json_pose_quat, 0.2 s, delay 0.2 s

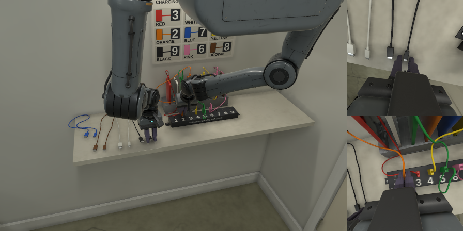R 437 8 847, 50 0 -87, -1 -100 0, 7. L 333 182 793, 0 0 -100, 9 -100 0, 20. Base. Camera -553 337 1514, 80 -23 -56, -27 -96 1
{"right": {"position": [0.437, 0.008, 0.847], "rotation": [0.000, -0.966, 0.006, -0.258], "gripper": 0.007}, "left": {"position": [0.333, 0.182, 0.793], "rotation": [0.001, 0.999, 0.043, -0.001], "gripper": 0.020}, "base": [0.000, 0.000, 0.000]}

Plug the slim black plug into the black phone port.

{"right": {"position": [0.438, 0.008, 0.840], "gripper": 0.000}, "left": {"position": [0.332, 0.182, 0.793], "rotation": [0.002, 0.999, 0.042, 0.000], "gripper": 0.000}}
